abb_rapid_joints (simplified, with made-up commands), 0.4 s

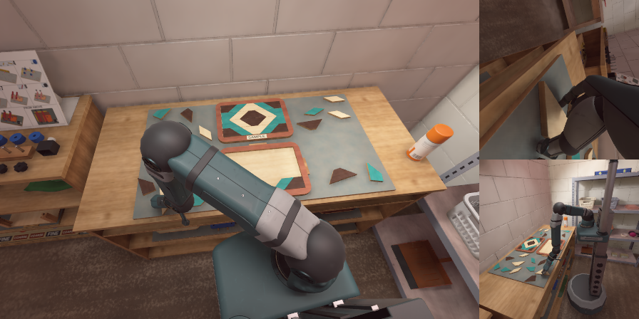R joints -47 64 112 -42 -45, 428 377 27, 50 -9 -86, 15 99 -1, 44, tips 15 7 124, 14 87 125, 6 44 74. Torso joints 814. Base. Head -13 57. Camera 8 158 907, 53 -12 -84, -22 -98 0
MoveAbsJ [-47.1,64.1,112.0,-42.1,-44.9], v10, fine, tool0;
g_MoveTo 43.5;
Set_thumb [15.2,6.7,124.3];
Set_index [14.2,86.8,125.3];
Set_middle [6.1,43.5,74.0];
Set_torso [814.5];
Set_base [0.0,0.0,0.0];
Set_head [-12.6,57.4];

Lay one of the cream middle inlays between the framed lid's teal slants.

MoveAbsJ [-47.1,64.2,111.9,-41.8,-45.1], v10, fine, tool0;
g_MoveTo 33.9;
Set_thumb [15.0,13.9,124.3];
Set_index [15.4,80.9,125.2];
Set_middle [6.1,43.5,73.6];
